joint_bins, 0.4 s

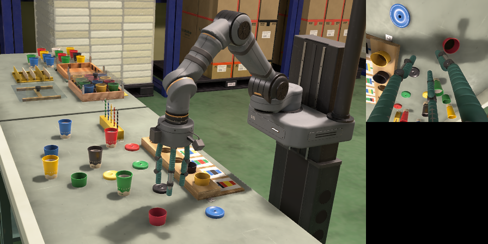R joints -32 16 39 97 -18 52 33, 576 178 79, 1 -5 -100, 46 89 -4, 63. Torso joints 787. Base. Camera 1114 1258 706, -44 -83 -34, -89 45 6

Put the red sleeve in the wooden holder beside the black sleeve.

140 104 175 44 128 175 94 126 128 128 128 128
